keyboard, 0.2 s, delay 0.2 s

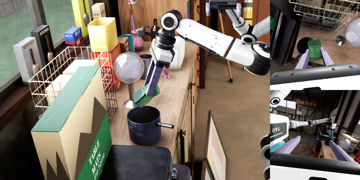R 370 433 1484, -20 7 -98, -98 -6 20, 128. L -1 550 1029, -35 94 0, -11 -4 99, 46. Camera 729, -4 47 88, 100 9 0

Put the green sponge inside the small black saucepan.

L> a4 f2 s12 q1 l2 x1
